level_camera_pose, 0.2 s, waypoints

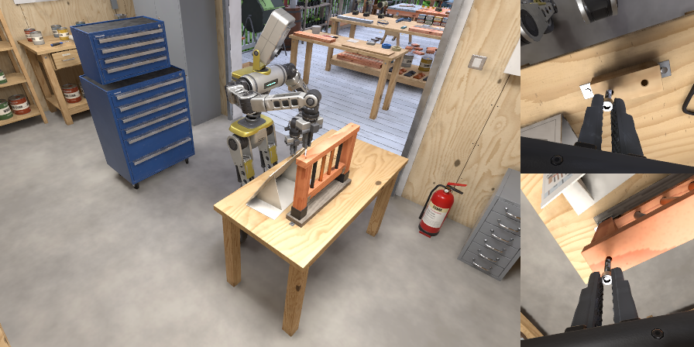R 215 708 1176, 0 100 0, 84 1 54, 12. L 230 1086 1698, 0 100 0, 95 0 30, 11. Base. Camera 1860, 1 59 80, 100 -2 0
R554677544500600500584501554012 L557771674500600500595500530011 B500500500

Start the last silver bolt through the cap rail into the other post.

R554677544500600500584501554000 L558765674497600500594502534000
